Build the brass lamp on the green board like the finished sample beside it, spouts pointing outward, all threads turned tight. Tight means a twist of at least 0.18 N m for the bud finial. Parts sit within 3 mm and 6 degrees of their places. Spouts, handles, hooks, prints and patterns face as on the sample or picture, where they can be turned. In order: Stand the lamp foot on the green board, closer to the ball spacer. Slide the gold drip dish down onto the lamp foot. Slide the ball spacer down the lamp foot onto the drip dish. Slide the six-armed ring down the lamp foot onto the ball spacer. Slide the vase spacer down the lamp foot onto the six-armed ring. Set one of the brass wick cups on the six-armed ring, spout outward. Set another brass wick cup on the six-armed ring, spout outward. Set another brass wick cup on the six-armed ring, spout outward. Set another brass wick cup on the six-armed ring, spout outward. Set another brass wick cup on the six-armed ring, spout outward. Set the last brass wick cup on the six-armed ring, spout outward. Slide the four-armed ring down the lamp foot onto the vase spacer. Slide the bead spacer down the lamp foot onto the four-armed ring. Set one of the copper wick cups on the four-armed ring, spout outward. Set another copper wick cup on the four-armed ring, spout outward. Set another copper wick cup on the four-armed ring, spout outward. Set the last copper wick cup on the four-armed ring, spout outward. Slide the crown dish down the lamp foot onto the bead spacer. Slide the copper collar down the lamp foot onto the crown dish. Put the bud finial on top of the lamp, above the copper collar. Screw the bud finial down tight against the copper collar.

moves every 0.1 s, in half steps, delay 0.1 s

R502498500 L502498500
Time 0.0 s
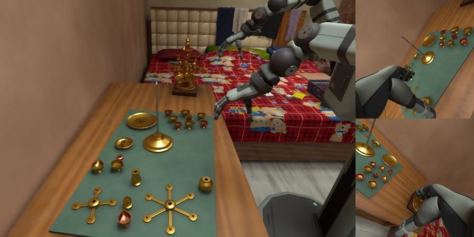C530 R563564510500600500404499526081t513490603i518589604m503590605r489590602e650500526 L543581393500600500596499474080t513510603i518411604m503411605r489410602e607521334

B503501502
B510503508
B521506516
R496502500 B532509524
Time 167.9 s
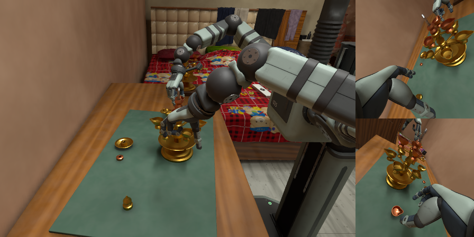C530 R502606465520597485439500421031t513510605i513569606m506537562r492534555e563535527 L504584367500600500584500445080t512510603i520411604m505410605r492466555e577537312

R505544503
R504516499500502500500
hold
R504498499
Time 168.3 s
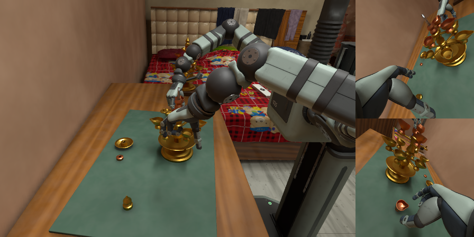C530 R502612466520597484436500423031t513510605i513569606m506537562r492534555e562538528 L504584367500600500584500445080t512510603i520411604m505410605r492466555e577537312

hold
hold
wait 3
R502498498
hold
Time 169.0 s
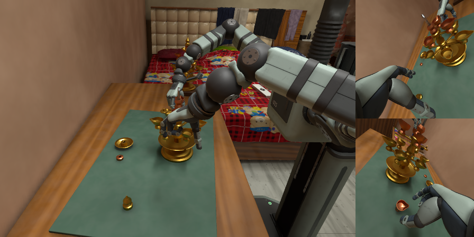C530 R502612466520597484437500423031t513510605i513569606m506537562r492534555e562537528 L504584367500600500584500445080t512510603i520411604m505410605r492466555e577537312

hold
hold
R496506493
R493518483
R491532477e473522489
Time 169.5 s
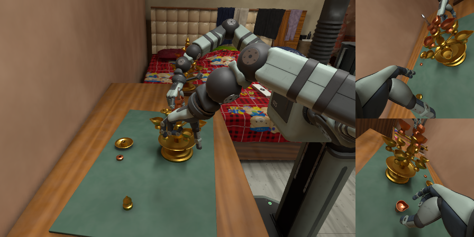C530 R502613464520597484437500423031t513510605i513569606m506537562r492534555e560538527 L504584367500600500584500445080t512510603i520411604m505410605r492466555e577537312

R493544477498500500500e469528488
R503548483t500504500i499496500e476526491
R508544490e483522495
R509532494
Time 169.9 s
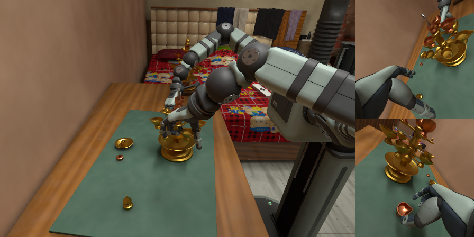C530 R500621460520597483437500423030t513510605i513569606m506537562r492534555e556542525 L504584367500600500584500445080t512510603i520411604m505410605r492466555e577537312

R507520496t500504500i500495500
R506510499t500504500i500493500
Rt500505500i500493500
Rt500505499i500492499
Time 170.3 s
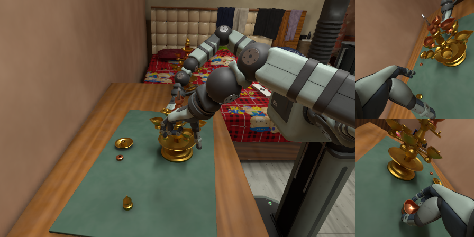C530 R502627459520597483437500423021t513515605i512561606m506537562r492534555e555545525 L504584367500600500584500445080t512510603i520411604m505410605r492466555e577537311

Rt500505499i501492499
Rt500503499i501494499
Rt500508499i501491498m500500498r500500498
Rt501510498i501490497m500500497
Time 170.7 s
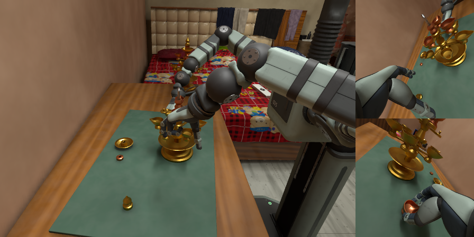C530 R502627459520597483437500423018t513516605i513558606m506537562r492534555e555545525 L504584367500600500584500445080t512510603i520411604m505410605r492466555e577537311

Rr500500497
R502496500t501511498m500500497
R502488500t501510498m500500497r500500498
R500478500r500500498
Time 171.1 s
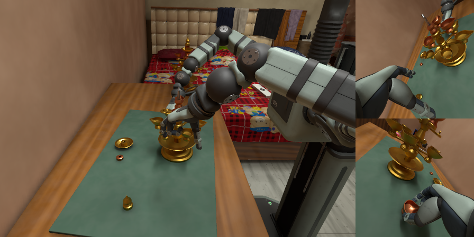C530 R502626459520597483437500423017t513517604i512557605m506537559r492534552e555544525 L504584367500600500584500445080t512510603i520411604m505410605r492466555e577537311

R495458497
R490440492m500500497r500500498
R483420485
R478408480r500500498
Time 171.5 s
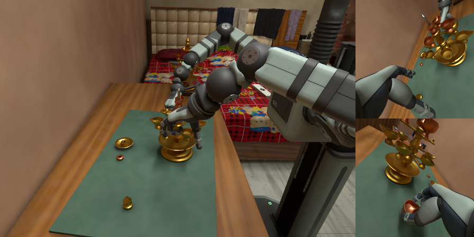C530 R500617458520597483437500423017t513517604i512557605m506537556r492534550e557539524 L504584367500600500584500445080t512510603i520411604m505410605r492466555e577537311

R476400472500502500500m500500498r500501498
R481402465
R486408452500504500500
R490416441
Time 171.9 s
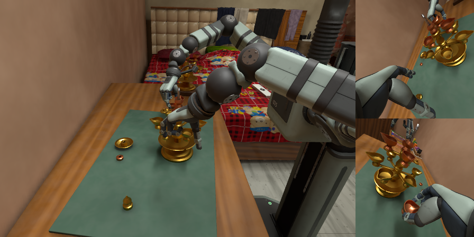C530 R495596452520597483436500423017t513517604i512557605m506537553r492535548e558530517 L504584367500600500584500445080t512510603i520411604m505410605r492466555e577537311

R486424431500500502500m500501499r500501499
R481430426500496502500
R478434423500494500500
R476438421500492500500
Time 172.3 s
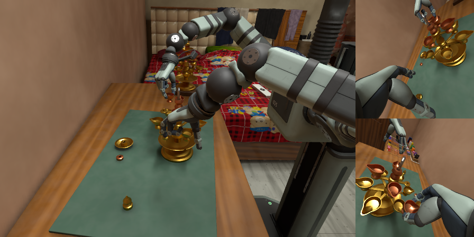C530 R492580437520597484436500423018t513517604i512557605m506538553r492536547e554523504 L504584367500600500584500445080t512510603i520411604m505410605r492466555e577537312

R479450427500492500500
R486468438500492500500
R493492456
R497510474498498502500
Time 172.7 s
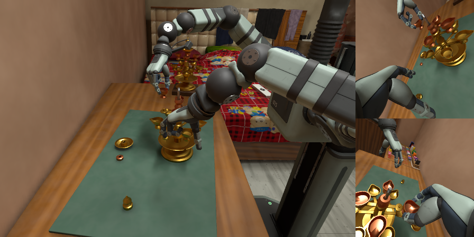C530 R488572422521597485441501419018t513517604i512557605m506538552r492536547e550523491 L504584367500600500584500445080t512510603i520411604m505410605r492466555e577537311

R500512490
hold
hold
hold
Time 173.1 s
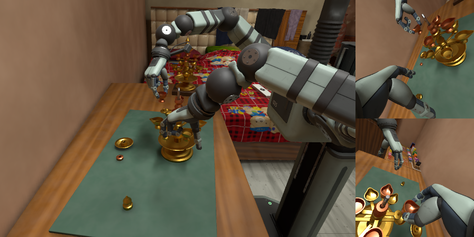C530 R487574419520597485441500419018t513517604i512557605m506538552r492536547e549523490 L504584367500600500584500445080t512510603i520411604m505410605r492466555e577537311

hold
hold
R503498505
hold
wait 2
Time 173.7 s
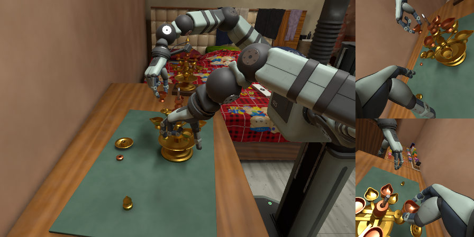C530 R487574420520597485441500419018t513517604i512557605m506538552r492536547e550523491 L504584367500600500584500445080t512510603i520411604m505410605r492466555e577537311

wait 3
R504508501500498500500
R508516498
R507524496e488516502
R507526496
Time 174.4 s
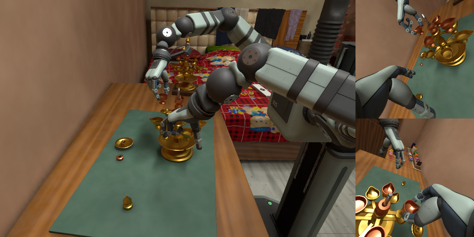C530 R488576419520597485442500419018t513517604i512557605m506538552r492536547e549524491 L504584367500600500584500445080t512510603i520411604m505410605r492466555e577537311

R506524499
R504516501
R502510502
R502508502
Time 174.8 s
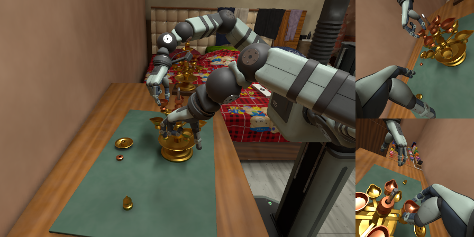C530 R488581419520597485442500419018t513517604i512557605m506538552r492536547e548526492 L504584367500600500584500445080t512510603i520411604m505410605r492466555e577537311

R502506502
hold
hold
hold
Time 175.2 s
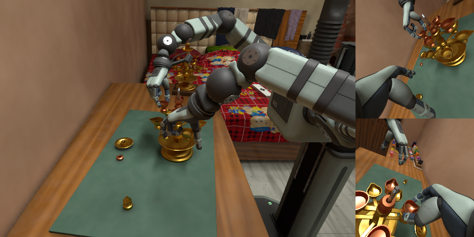C530 R488582419520597485442500419018t513517604i512557605m506538552r492536547e547527492 L504584367500600500584500445080t512510603i520411604m505410605r492466555e577537311

R502502502
R502506502t500507499i501493499
Rt500502500i500498500
Rt500499500i500501500
hold
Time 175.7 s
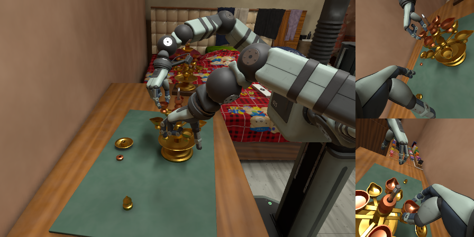C530 R488583418520597485442500419019t513516605i512558606m506538552r492536547e547527492 L504584367500600500584500445080t512510603i520411604m505410605r492466555e577537311

Rt500499500i500501500
Rt500499500i500501500
R501496504t500497500i500503500
R501484504t500494500i500508500m500499503r500499502
R497468505t500499500i500503500m500499505r500499504
R489456508t500501500m500499507r500499504
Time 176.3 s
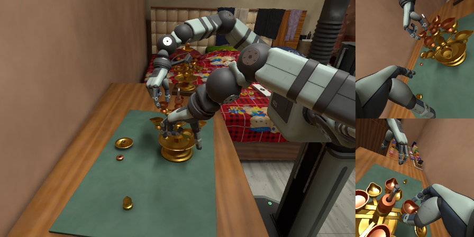C530 R488582419520597485442500419024t513513605i512562605m506538553r492536547e547527492 L504584367500600500584500445080t512510603i520411604m505410605r492466555e577537311

R478450513500502500500t500504500m500499506r500499505
R456456517500506500500m499500505r500499504
R435472523500510500500r500499504
R421498534500516500500
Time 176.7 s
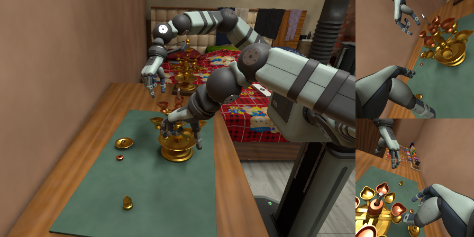C530 R481572421520597485440500420022t513515605i512563605m505536561r492534554e546526486 L504584367500600500584500445080t512510603i520411604m505410605r492466555e577537311

R419518543500520500500
R423540546500524500500m500500501
R433558542500526500500
R443574532500528500500
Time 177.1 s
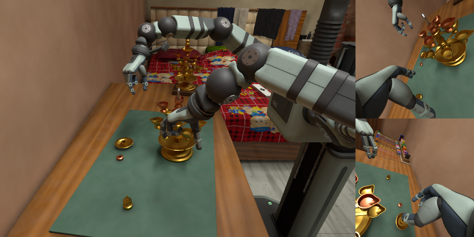C530 R463577430518597482428500430022t513515605i512563605m505536562r492534555e540536480 L504584367500600500584500445080t512510603i520411604m505410605r492466555e577537311

R451584518500528500500
R456592507500526502500
R462596502500526502500
R469594496500524502500
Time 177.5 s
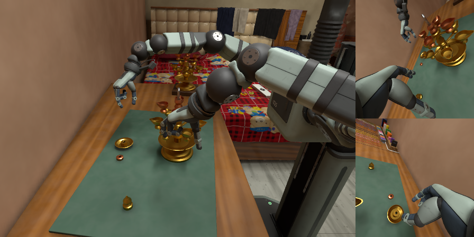C530 R452595432514597479416500446022t513515605i512563605m505536562r492534555e535548477 L504584367500600500584500445080t512510603i520411604m505410605r492466555e577537311

R475590495500522500500
R485572495500516500500
R495550497
R502524498500502502500
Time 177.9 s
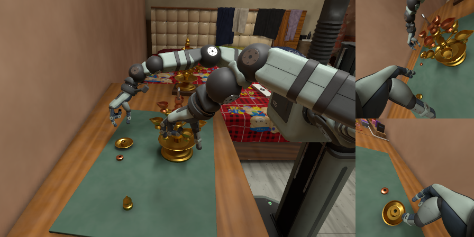C530 R447611431512597477410501457022t513515605i512563605m505536562r492534555e533557473 L504584367500600500584500445080t512510603i520411604m505410605r492466555e577537311

R504506501
hold
hold
hold
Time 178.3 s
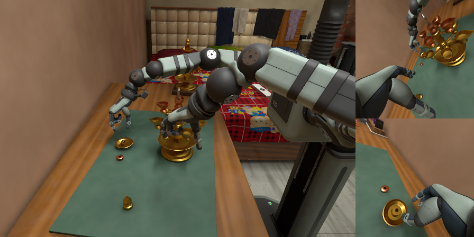C530 R447615430511597477409500458022t513515605i512563605m505536562r492534555e533559473 L504584367500600500584500445080t512510603i520411604m505410605r492466555e577537311

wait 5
Ri501502500
Rt500494501i501508501m500501508
Rt500485501i501516501m499512529
Rt500478499i506522499m499531540
Rt500479498i506516499m499549534
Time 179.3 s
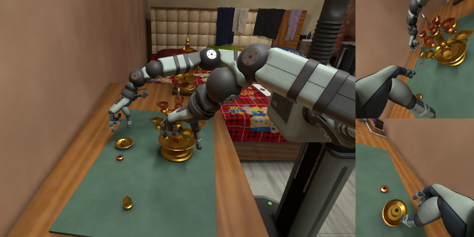C530 R447615431511597477409500458046t513503606i514578607m504544589r492534555e533559473 L504584367500600500584500445080t512510603i520411604m505410605r492466555e577537311

Ri506511498m501539517
Rm502527503
Rm501512499
hold
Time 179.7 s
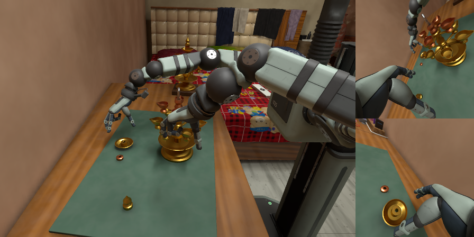C530 R447615431511597477409500458081t513490603i520589604m505587605r492534555e533559473 L504584367500600500584500445080t512510603i520411604m505410605r492466555e577537311

Rm500503500
Rt500506501i500499500m500498500
R506502501t500509501i500495501m500494500
R508506500t500512501i500492501m500490500
R506508501t500512500i500490500m500489500
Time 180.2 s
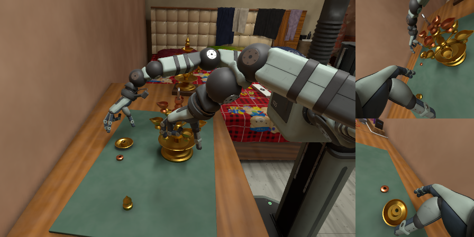C530 R447615430511597477409500458077t513496604i520586605m505586605r492534555e533559473 L504584367500600500584500445080t512510603i520411604m505410605r492466555e577537311

R506508501t500512500i500490500m500489500
R506508499t500511500i500490500m500489500
R508510498i500489500m500489500
R507514496t500508500i500488500m500489500
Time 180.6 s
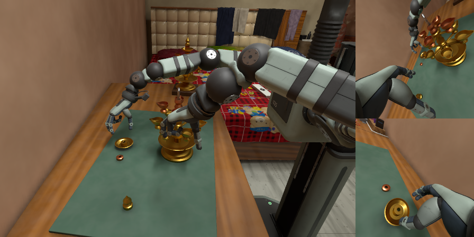C530 R447617430511597477409500458051t513509604i520573605m505572605r492534555e533559474 L504584367500600500584500445080t512510603i520411604m505410605r492466555e577537311

R507516496t500506500i500499500m501500500
R507518496t499500500i500499500m500499500
R507520496t500501500i500498500m500498500
R506518499t500501500i500497500m500497500
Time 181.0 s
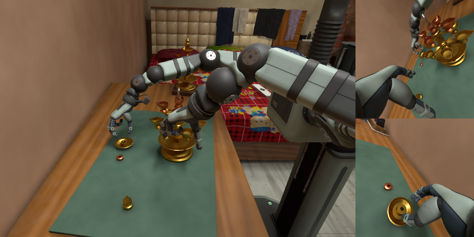C530 R448621429511597477409500458041t512514604i520568605m505567605r492534555e532561474 L504584367500600500584500445080t512510603i520411604m505410605r492466555e577537311

R506516499t501507499i500495499m500496499r500500499
R506514499t500501500i500498500m500498500r499500500
R506512499t500502500i500498500m500498500
R506512499t500498500i500500501m500500501r500500501
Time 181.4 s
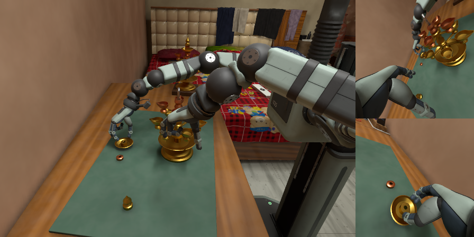C530 R448625428511597477409500458033t513518604i520563605m505563605r491534555e532563473 L504584367500600500584500445080t512510603i520411604m505410605r492466555e577537311

R506512499t500498500
R504510499
R504506499
R504504501
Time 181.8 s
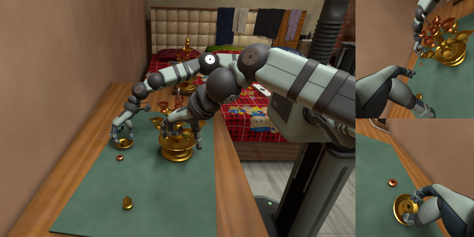C530 R449627427511597477409500458035t513516604i520563606m505563606r492534556e532564473 L504584367500600500584500445080t512510603i520411604m505410605r492466555e577537311

R506504501t500501500i500497499m500498499
R504504501t500504500i500493499m500495499
R504504501m500495500
Rt500504500m500496500
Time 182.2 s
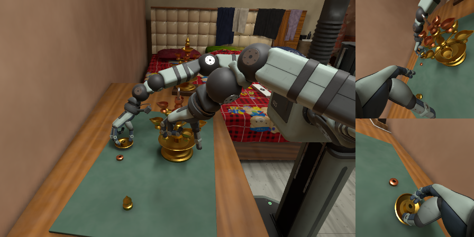C530 R449629427511597477409500458030t513517604i520559605m505560605r492534556e532565472 L504584367500600500584500445080t512510603i520411604m505410605r492466555e577537311

Rt500504500i500496500m500496500
Ri500501500m500495500
Rt500504500
Rt500504500m500498500
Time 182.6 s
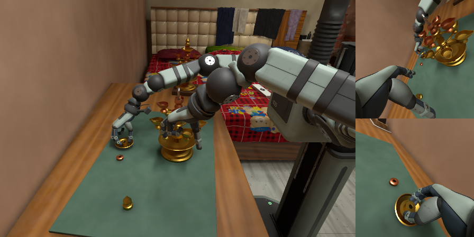C530 R449629427511597477409500458022t513521604i520556605m505556605r492534556e532565473 L504584367500600500584500445080t512510603i520411604m505410605r492466555e577537311

Rt500501500i500499500
Rt500506499i500496500m500497499r500500498
Rt500510497i499494499m500494498
Rt501512497i499494499r500500497
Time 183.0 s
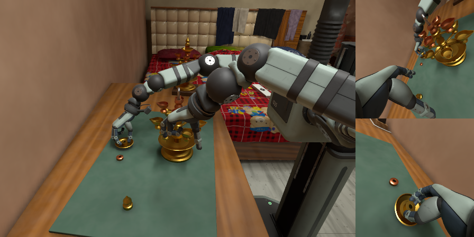C530 R449629427511597477409500458020t513523604i520555605m505555605r492534554e532565473 L504584367500600500584500445080t512510603i520411604m505410605r492466555e577537311

Rt501512496i499494498m500492497
Rt500508498i500496499m500494498r500500498
Rr500500498
Rr500500498
R504490501r500500498
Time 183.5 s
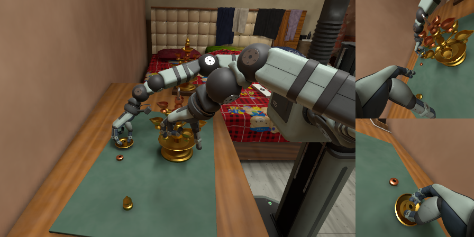C530 R449629427511597477409500458019t513523604i520554605m506555605r492534552e532565473 L504584367500600500584500445080t512510603i520411604m505410605r492466555e577537311

R505476503
R511454506498500500500m499494498r500500498
R524438509498496500500
R537420513500494500500e511438545
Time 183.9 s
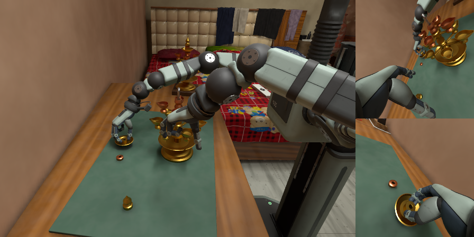C530 R450623427511597476409500458019t513523604i520554605m505555605r492534550e533557477 L504584367500600500584500445080t512510603i520411604m505410605r492466555e577537311

R544410518500492498500t501511497r500501498e518434549
R548402517498492498500t501512497i499496499m500493497
R548402515500492498500
R547400511500494498500r500501499
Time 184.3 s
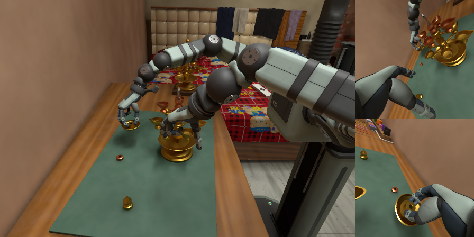C530 R459604430513596476412500453019t513523604i520554605m505555605r492535548e538542487 L504584367500600500584500445080t512510603i520411604m505410605r492466555e577537311

R544400507t500512497i499495499
R542400504r500501500
R543398500
R553404498498498498500
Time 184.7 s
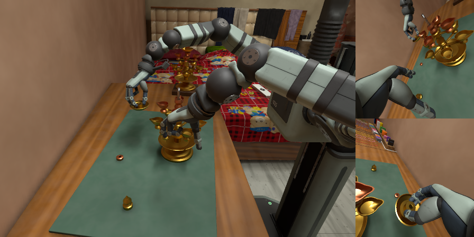C530 R468584432514596477413501451018t513523604i520554605m505555605r492536547e546529492 L504584367500600500584500445080t512510603i520411604m505410605r492466555e577537311

R561412500498494498500
R570418502500492498500
R576424501500490498500
R576438493500490500500
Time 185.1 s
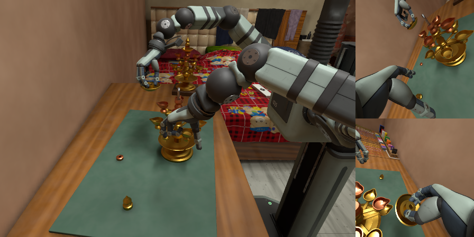C530 R479568431515596477414501448018t513523604i520554605m505555605r492536547e553521495 L504584367500600500584500445080t512510603i520411604m505410605r492466555e577537311

R571456486500492500500e528480519
R555480481
R536500478500496498500
R520506486
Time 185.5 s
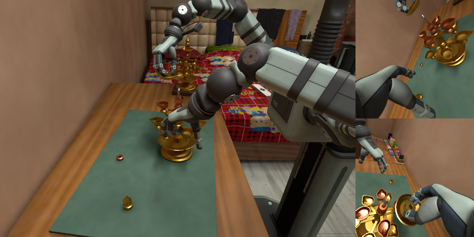C530 R494559428517596477417501444018t513523604i520554605m505555605r492536547e560516500 L504584367500600500584500445080t512510603i520411604m505410605r492466555e577537312

hold
hold
hold
hold
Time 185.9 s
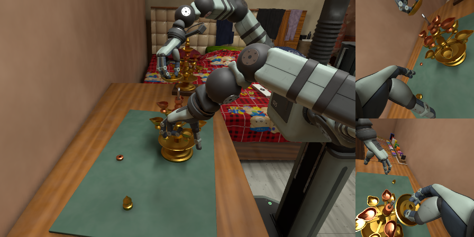C530 R496560427518596478418502443018t513523604i520554605m505555605r492536547e560516500 L504584367500600500584500445080t512510603i520411604m505410605r492466555e577537311

hold
R500498500
hold
Rt499512497
hold
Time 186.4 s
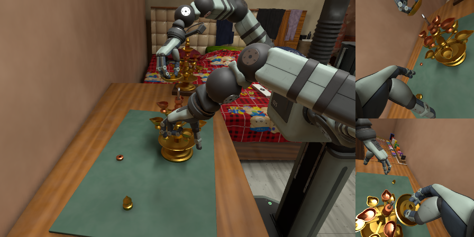C530 R495560426518596478418502443018t513523604i520554605m505555605r492536547e560516500 L504584367500600500584500445080t512510603i520411604m505410605r492466555e577537311

hold
hold
hold
hold
